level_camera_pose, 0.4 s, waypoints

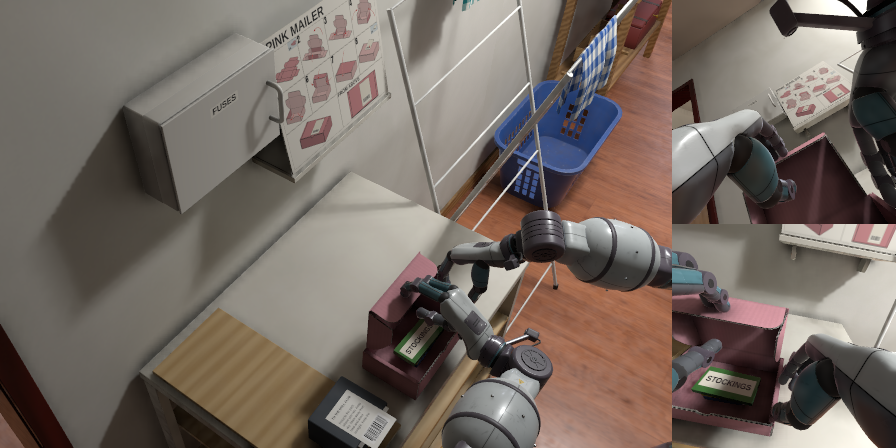R 269 1230 948, -23 93 -28, -71 3 70, 31, tips 21 32 154, 30 84 155, 6 83 155. L 174 1143 864, -66 50 55, 41 86 -29, 43, tips 21 -30 153, 28 -91 153, 6 -95 154. Base. Camera 2094, 0 73 69, 100 0 0
R567808487477593472429503570031t500500500i500500500m500500500 L543786466434550555541586471043t500500500i500500500m500500500 B500500500

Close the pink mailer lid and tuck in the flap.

R567810486477593473429503570040t496491500 L540790469432547556538588473027i501509501m500508501
